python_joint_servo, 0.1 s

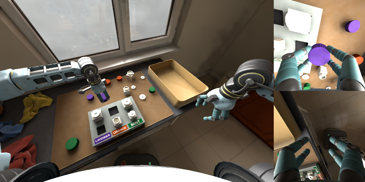R joints 117 93 -108 136 -84 97 39, 324 -322 193, 0 0 -100, -100 -9 0, 53, tips 19 -35 131, 19 34 131, -19 34 131, -19 -34 131. L joints 97 53 -104 110 -90 80 93, 455 205 125, 2 0 -100, 80 60 2, 35, tips 19 25 130, 19 -27 131, -19 -27 131, -19 26 131. Torso joints 638. Base. Head 0 51. Camera 129 -1 583, 63 0 -78, 0 -100 0
right.servo_j([2.046, 1.624, -1.890, 2.382, -1.474, 1.692, 0.676])
right.gripper.move(0.053)
right.move_thumb(0.019, -0.035, 0.131)
right.move_index(0.019, 0.034, 0.131)
right.move_middle(-0.019, 0.034, 0.131)
right.move_ring(-0.019, -0.034, 0.131)
left.servo_j([1.693, 0.926, -1.807, 1.913, -1.567, 1.402, 1.620])
left.gripper.move(0.035)
left.move_thumb(0.019, 0.025, 0.130)
left.move_index(0.019, -0.027, 0.131)
left.move_middle(-0.019, -0.027, 0.131)
left.move_ring(-0.019, 0.026, 0.131)
torso.move(0.638)
base.move(0.000, 0.000, 0.000)
head.move(-0.003, 0.888)

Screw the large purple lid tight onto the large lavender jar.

right.servo_j([2.046, 1.622, -1.891, 2.382, -1.475, 1.693, 0.677])
right.move_index(0.019, 0.035, 0.131)
right.move_middle(-0.019, 0.035, 0.131)
right.move_ring(-0.019, -0.035, 0.131)
left.servo_j([1.733, 1.132, -1.797, 2.185, -1.563, 1.464, 2.305])
left.gripper.move(0.020)
left.move_thumb(0.019, 0.003, 0.122)
left.move_index(0.019, 0.008, 0.115)
left.move_middle(-0.019, 0.008, 0.115)
left.move_ring(-0.019, -0.008, 0.115)
